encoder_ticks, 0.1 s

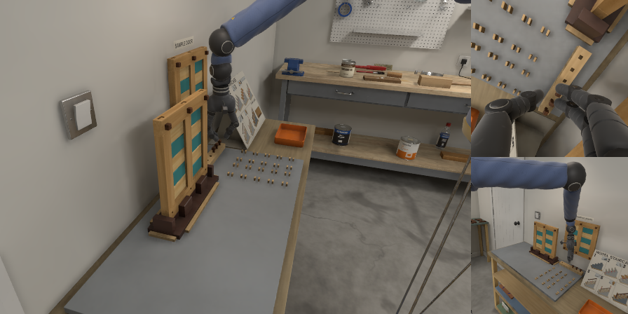R joints 99 39 -133 81 -57 7 107, 853 -445 135, 2 -11 -99, 90 43 -3, 19, tips 0 -22 177, 15 20 178, -15 20 178. Torso joints 882. Base. Camera 492 643 637, 23 -85 -46, -96 -28 4
3176,2491,532,2975,1399,2123,3270,19,0,-22,177,15,20,178,-15,20,178,882,0,0,2048

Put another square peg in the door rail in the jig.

3121,2496,590,2922,1380,2099,3215,20,0,-22,177,15,21,178,-15,20,178,879,0,0,2048
